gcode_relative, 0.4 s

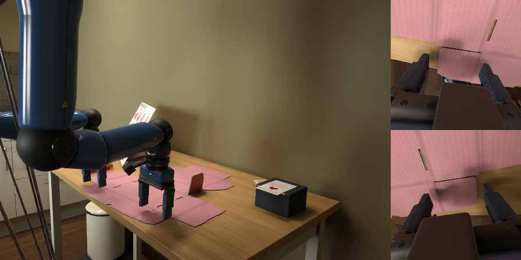R 353 -158 30, 0 6 -100, 1 -100 -6, 90. L 350 165 30, 1 -5 -100, 1 -100 5, 90. Base. Camera -183 -763 390, 75 64 -16, 66 -75 3

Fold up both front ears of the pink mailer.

T1 G91 G1 X-1.8 Y3.8 Z-14.9
T2 G91 G1 X-1.1 Y-9.2 Z-16.4
